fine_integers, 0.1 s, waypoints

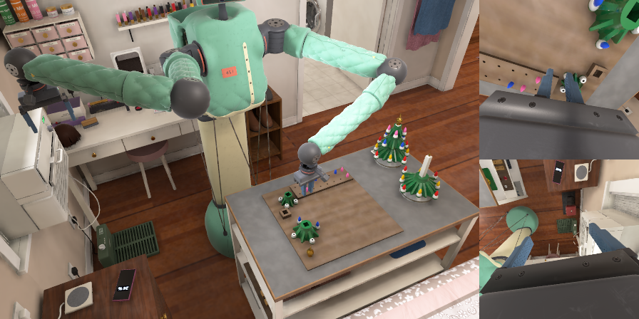R 289 -751 1394, 0 0 -100, 0 -100 0, 110. L 616 50 899, 1 0 -100, 0 -100 0, 24. Base. Camera 1425 -605 1977, -70 31 -65, 47 88 -9
28927,-75095,139385,-31401,-4,21,11000,61621,5048,89946,31391,46,128,2412,0,0,0

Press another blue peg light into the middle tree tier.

28975,-75228,139322,-31405,-7,8,11000,58158,9172,89946,31456,205,6,2412,2,-59,0
